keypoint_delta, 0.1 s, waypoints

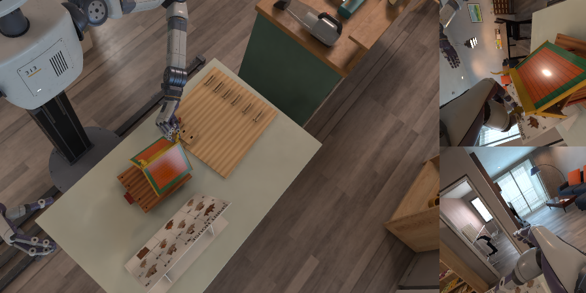R -298 962 160, 94 30 18, 23 -14 -96, 96, tips 15 -12 123, 21 106 124, 4 106 125, -13 107 122, -28 104 102. L -3 1279 540, 49 58 -66, 78 5 62, 4, tips 16 -32 125, 16 -59 126, 7 -44 66, -10 -41 59, -20 -38 54. Base. Camera 1581, 12 92 37, 99 -13 0

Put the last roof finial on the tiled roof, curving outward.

R500501500 L499506500498498498506499503t501490497i502510496m500500500r500501501l500499500 B500500500
